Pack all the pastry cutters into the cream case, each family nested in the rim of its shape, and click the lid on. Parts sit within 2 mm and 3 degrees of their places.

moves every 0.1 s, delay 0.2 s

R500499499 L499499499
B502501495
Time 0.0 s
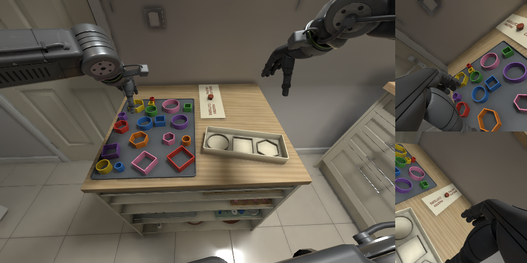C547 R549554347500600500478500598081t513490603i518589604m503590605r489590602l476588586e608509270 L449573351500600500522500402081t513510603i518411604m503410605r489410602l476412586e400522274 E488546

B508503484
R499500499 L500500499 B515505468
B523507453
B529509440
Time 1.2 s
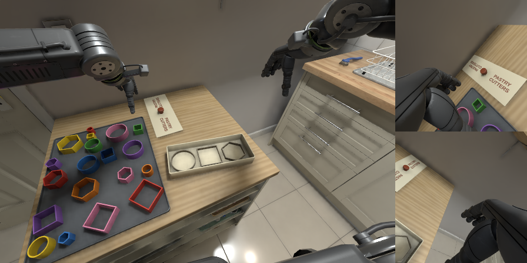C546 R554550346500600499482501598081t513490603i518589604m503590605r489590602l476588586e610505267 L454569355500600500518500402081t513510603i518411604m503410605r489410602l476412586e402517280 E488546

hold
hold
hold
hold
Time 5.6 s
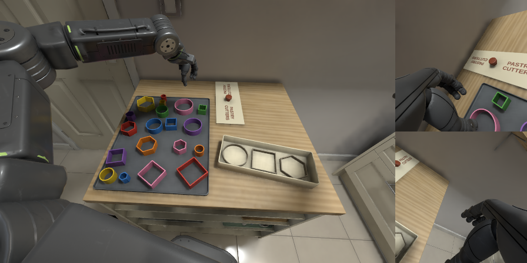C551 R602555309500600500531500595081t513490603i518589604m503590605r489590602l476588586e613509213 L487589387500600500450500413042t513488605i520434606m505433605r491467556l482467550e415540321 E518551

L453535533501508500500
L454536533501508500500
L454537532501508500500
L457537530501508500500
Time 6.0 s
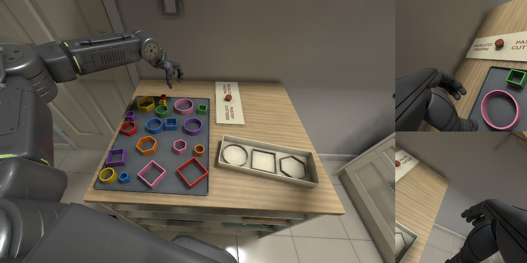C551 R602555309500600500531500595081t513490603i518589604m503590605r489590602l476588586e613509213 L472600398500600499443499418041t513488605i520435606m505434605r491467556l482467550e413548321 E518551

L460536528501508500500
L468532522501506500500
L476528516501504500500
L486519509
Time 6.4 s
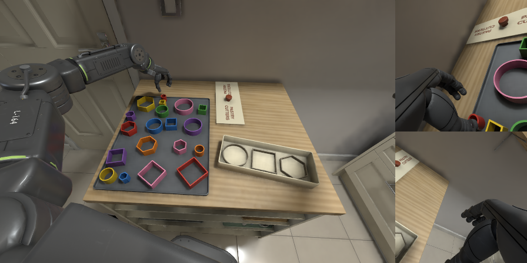C551 R602555309500600500531500595081t513490603i518589604m503590605r489590602l476588586e613509213 L458612408500600499435500424041t513488605i520435606m505434605r491467556l482467550e418558323 E518551

hold
L498503500
hold
hold
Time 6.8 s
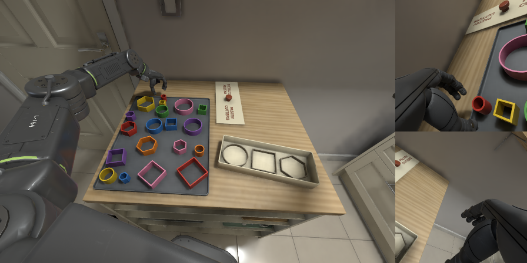C551 R602555309500600500531500595081t513490603i518589604m503590605r489590602l476588586e613509213 L453619412501600500433500425041t513488605i520435606m505434605r491467556l482467550e421562324 E518551

L504503498
L508506497500501500500
L511510496
L510511496
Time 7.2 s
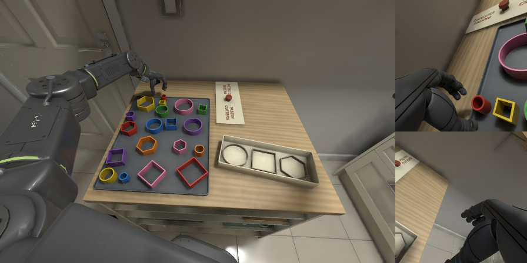C551 R602555309500600500531500595081t513490603i518589604m503590605r489590602l476588586e613509213 L454620412500600500433500425041t513488605i520435606m505434605r491467556l482467550e421562324 E518551

L507514496
L503515497
L501514498
L500511499
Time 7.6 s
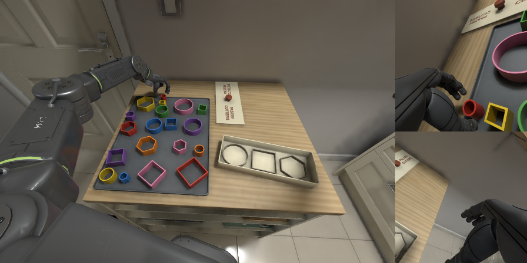C551 R602555309500600500531500595081t513490603i518589604m503590605r489590602l476588586e613509213 L457625411500600500433500426041t513488605i520435606m505434605r491467556l482467550e422564325 E518551

hold
hold
hold
L500499498
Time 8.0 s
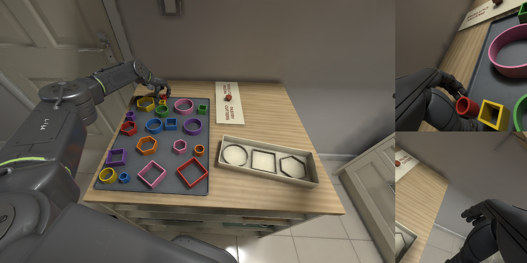C551 R602555309500600500531500595081t513490603i518589604m503590605r489590602l476588586e613509213 L457627411500600500433500426041t513488605i520435606m505434605r491467556l482467550e423566325 E518551

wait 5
L500498498
L500498497
hold
hold
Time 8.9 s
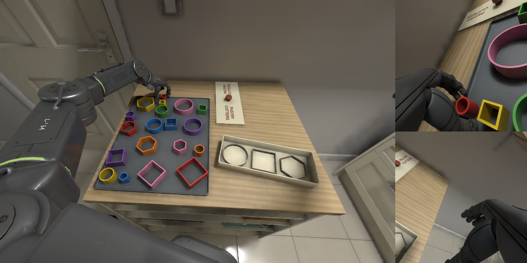C551 R602555309500600500531500595081t513490603i518589604m503590605r489590602l476588586e613509213 L457627410500600500433500426041t513488605i520435606m505434605r491467556l482467550e423566325 E518551

hold
L500499499
hold
Lt500495500i500506500m500505500
hold
Lt500495500i500506500m500505500
Lt500495500i500506500m500505500
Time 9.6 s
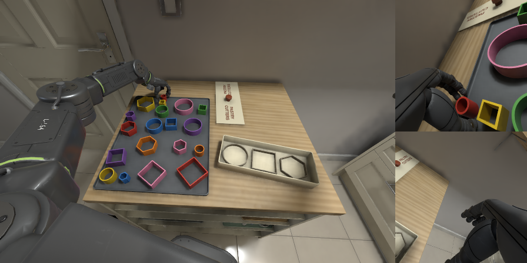C551 R602555309500600500531500595081t513490603i518589604m503590605r489590602l476588586e613509213 L457627410500600500433500426035t513485605i520438606m505437605r491467556l482467550e422566325 E518551

Lt500496500i500506500m500505500
Lt500496500i500506500m500505500
Lt500495500i500507500m500505500
Lt499500500i500502500m500505500
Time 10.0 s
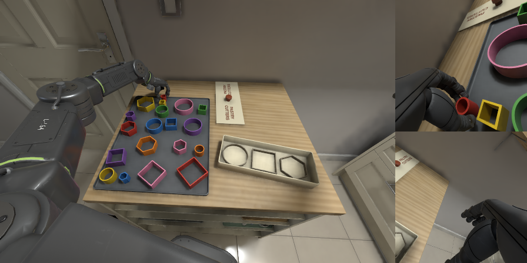C551 R602555309500600500531500595081t513490603i518589604m503590605r489590602l476588586e613509213 L457627410500600500433500426024t513480605i520445606m505443605r491467556l482467550e422566325 E518551

Lm500503500
Lt501492498i499505498m500502499r500499499
Lt502486497i499507498m500503498r501500498l501500498
Lr501500497
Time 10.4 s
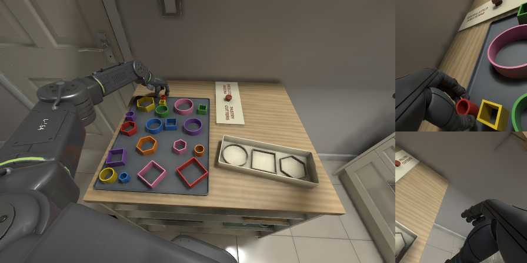C551 R602555309500600500531500595081t513490603i518589604m503590605r489590602l476588586e613509213 L457627410500600500433500426022t512481605i520447606m505447606r491467556l482467550e422566325 E518551

L500493498t501488497l501500498
L500483498i499507498m500504498r500500498l500500498
L504473495501501500500r500500498l500500498
L511466487500504500500
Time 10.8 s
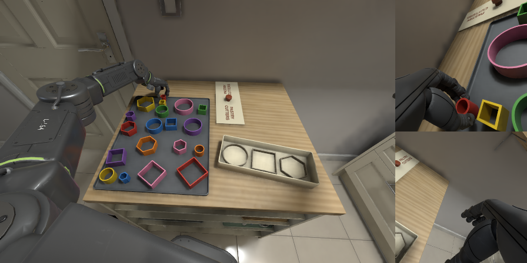C551 R602555309500600500531500595081t513490603i518589604m503590605r489590602l476588586e613509213 L457626410500600500433500426019t513479605i520447606m505446605r492467553l483467548e422565324 E518551

L522467476500509500500r500500498l500500498
L534473464500514500500t502488497i498508497m500505498r500500498
L542481455500517500500t502486497i498509497m500506498r500500498l500499498
L547487450500519500500t502485496r499499498
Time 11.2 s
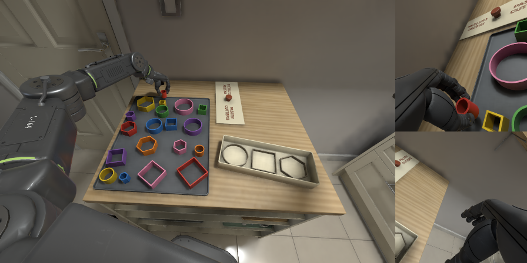C551 R602555309500600500531500595081t513490603i518589604m503590605r489590602l476588586e613509213 L461616406500600500429500430019t512479604i521447606m505446605r492467550l482467545e416560322 E518551

L548492448499519500500
L549494448499520500500l500499499
L550495448499520499500
L550496448500520499500r500499499
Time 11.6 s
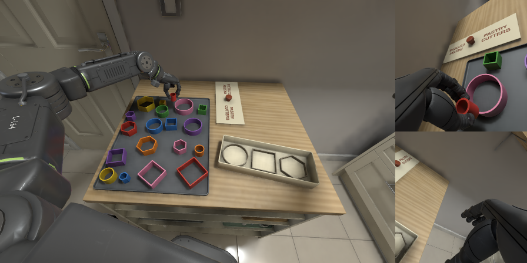C551 R602555309500600500531500595081t513490603i518589604m503590605r489590602l476588586e613509213 L478612389499600500415500448019t513479604i520448606m506446605r491466548l482465544e412558320 E518551

L550497448500520499500
L550498448500520500500
L550499448499520500500
L550500448499520500500
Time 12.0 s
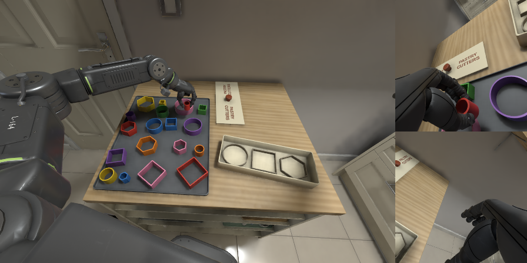C551 R602555309500600500531500595081t513490603i518589604m503590605r489590602l476588586e613509213 L492611374500600501406500466019t513479604i520448606m506446605r491465547l482465543e414558321 E518551

L549501448499519499500
L549501448499519499500
L548502448500519499500
L548503449500520500500
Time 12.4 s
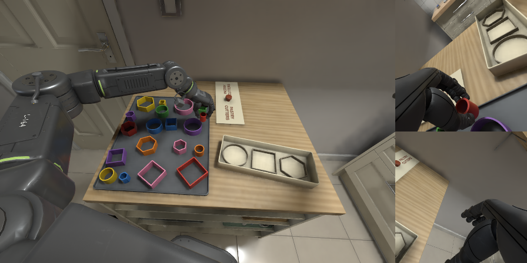C551 R602555309500600500531500595081t513490603i518589604m503590605r489590602l476588586e613509213 L509611358500600500401500487019t513479604i520448606m506446605r491465547l482465543e420560325 E518551

L547504450500519500500
L545505453500518500500
L538507459499515500500
L530509468499512499500
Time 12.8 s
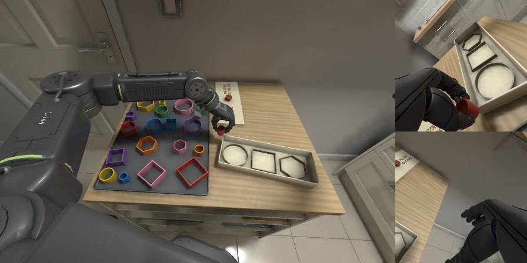C551 R602555309500600500531500595081t513490603i518589604m503590605r489590602l476588586e613509213 L525613342500600501400500509019t513479604i520448606m506446605r491465547l482465543e432562328 E518551

L519508478500508499500
L510505488500505499500
hold
hold
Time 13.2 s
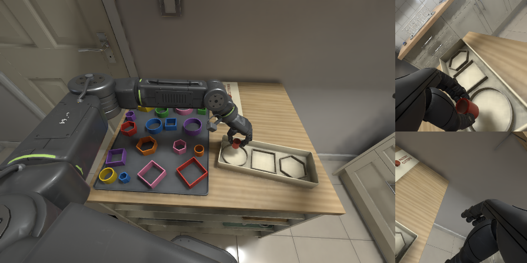C551 R602555309500600500531500595081t513490603i518589604m503590605r489590602l476588586e613509213 L534615332500600500402500522019t513479604i520448606m506446605r491465547l482465543e439564330 E518551

hold
L498500499499500500500
L497501498
L496503497498500500500
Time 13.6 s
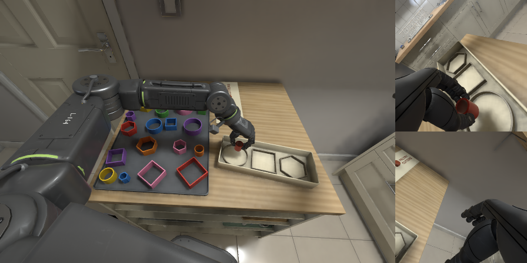C551 R602555309500600500531500595081t513490603i518589604m503590605r489590602l476588586e613509213 L535616331500600500403500524019t513479604i520448606m506446605r491465547l482465543e440565330 E518551

L496504496497500500500
L496505497
L497506498
L498508499
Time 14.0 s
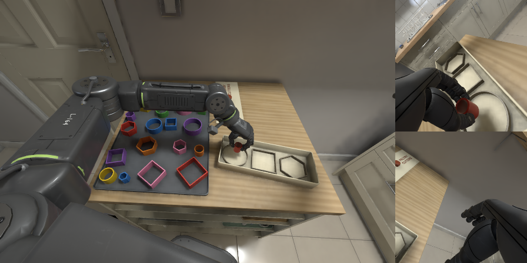C551 R602555309500600500531500595081t513490603i518589604m503590605r489590602l476588586e613509213 L534617330500600497403501523019t513479604i520448606m506446605r491465547l482465543e439566329 E518551

L499511499
L499514499
L499515499t503485496m499506498r500499499
L499514499
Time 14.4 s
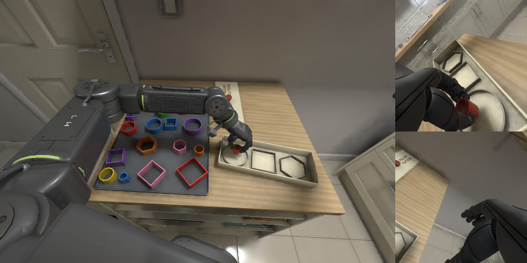C551 R602555309500600500531500595081t513490603i518589604m503590605r489590602l476588586e613509213 L534621330500600497403501524019t513479604i520448606m506446605r491465547l482465543e439568329 E518551

L499513499
L499510499
L499507499
hold
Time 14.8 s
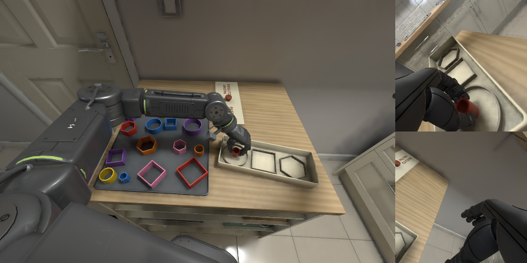C551 R602555309500600500531500595081t513490603i518589604m503590605r489590602l476588586e613509213 L534625330500600497403501524019t514479605i520448606m505447605r492464547l482465543e439570329 E518551

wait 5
L498500500
Lt501485496m500505498
hold
hold
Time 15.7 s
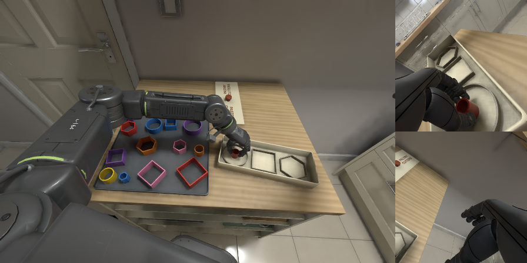C551 R602555309500600500531500595081t513490603i518589604m503590605r489590602l476588586e613509213 L534626330500600497403501524019t514479605i520448606m505447605r492464547l482465543e439571328 E518551

L499498499
hold
L500498499
hold
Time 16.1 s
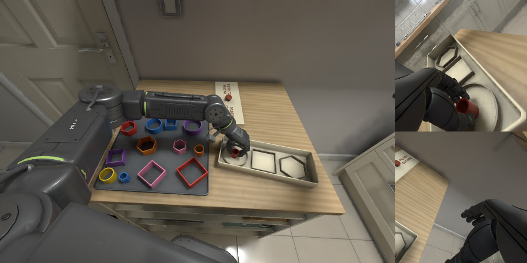C551 R602555309500600500531500595081t513490603i518589604m503590605r489590602l476588586e613509213 L534626330500600497403501524019t513479605i520448606m505447605r492464547l482465543e439571328 E518551

hold
L500500499
Lt500485496e502497501
hold
L499500500
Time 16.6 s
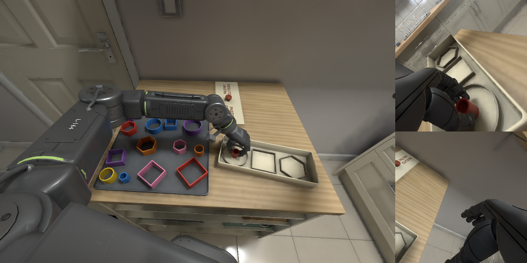C551 R602555309500600500531500595081t513490603i518589604m503590605r489590602l476588586e613509213 L534626330500600497403501524019t513479605i520448606m505447605r492464547l482465543e440570328 E518551

hold
hold
hold
Lt501489497i499507498m500504498
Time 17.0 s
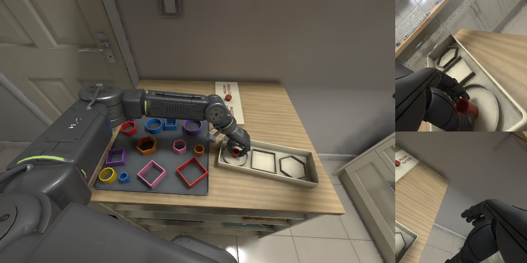C551 R602555309500600500531500595081t513490603i518589604m503590605r489590602l476588586e613509213 L534626330500600497403501524019t512479604i520448606m505446605r492464547l482465543e440570329 E518551

Lt500496499i500502499m500501499
Lt500501500i500499500m500499500
Lt500501500m500499500
Lt500502500i500498500m500498500
Lt500502500i500497500m500498500
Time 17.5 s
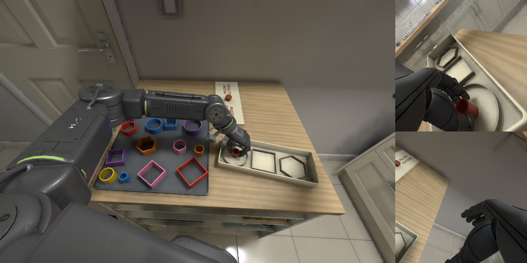C551 R602555309500600500531500595081t513490603i518589604m503590605r489590602l476588586e613509213 L534626330500600497403501524022t512480604i520447606m505445605r492464547l482465543e440570329 E518551

Lt501505500i500493500m500494500r500501501l500501501
Lt501509500i500487500m500489500r500502503l500500502
Lt501511500i500486499m500487500r500501505l500501503
Lt500507500l501502503
